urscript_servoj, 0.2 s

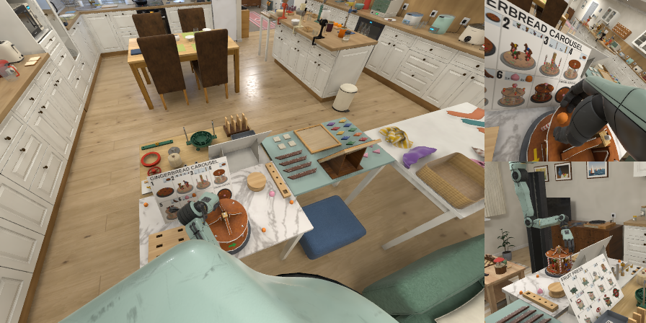R joints -88 3 99 -29 -79 53, 182 490 177, -1 0 -100, 82 57 0, 45, tips 20 23 148, 31 89 150, 8 85 149, -14 48 79. Torso joints 842. Base. Head 54 50. Camera 75 62 1038, 38 52 -77, 81 -59 0
servoj([-1.5384, 0.0589, 1.7220, -0.5083, -1.3824, 0.9262])
rq_move(155)
set_thumb([0.020, 0.023, 0.148])
set_index([0.031, 0.089, 0.150])
set_middle([0.008, 0.085, 0.149])
set_ring([-0.014, 0.048, 0.079])
set_torso([0.842])
set_base([0.000, 0.000, 0.0000])
set_head([0.9379, 0.8733])

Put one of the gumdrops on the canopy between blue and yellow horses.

servoj([-1.5381, 0.0592, 1.7189, -0.5072, -1.3812, 0.9264])
rq_move(166)
set_thumb([0.020, 0.028, 0.148])
set_index([0.031, 0.087, 0.150])
set_middle([0.008, 0.083, 0.149])
set_ring([-0.014, 0.048, 0.080])
set_base([0.000, 0.000, -0.0002])
